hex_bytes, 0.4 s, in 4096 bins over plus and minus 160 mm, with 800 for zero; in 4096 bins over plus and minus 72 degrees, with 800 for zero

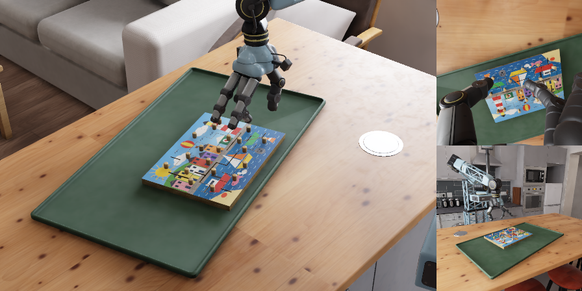R 80 993 1541, 5 99 -15, -72 -7 -69, 65, tips 0 -45 176, 30 125 157, 0 43 178, -30 124 157. Base. Camera 1160, -1 58 81, 100 3 0

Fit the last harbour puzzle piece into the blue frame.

81B8027EF800800800915800800800800800800800800800800800800800800800
